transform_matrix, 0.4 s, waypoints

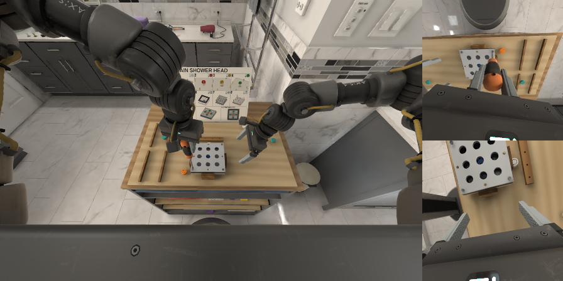R 449 -129 130, 1 42 -91, 100 -1 0, 110. L 377 81 253, 0 0 -100, 26 96 0, 33. Base. Head 0 54. Camera 123 0 647, 58 0 -81, 0 -100 0
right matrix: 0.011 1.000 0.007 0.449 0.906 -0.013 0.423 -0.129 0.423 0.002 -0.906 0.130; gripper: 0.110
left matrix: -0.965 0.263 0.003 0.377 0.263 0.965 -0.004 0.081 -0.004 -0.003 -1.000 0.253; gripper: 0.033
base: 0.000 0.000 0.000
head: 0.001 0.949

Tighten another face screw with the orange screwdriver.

left matrix: -0.964 0.266 0.003 0.376 0.266 0.964 -0.003 0.081 -0.004 -0.002 -1.000 0.251; gripper: 0.000
base: 0.000 0.000 -0.001
head: 0.004 0.945
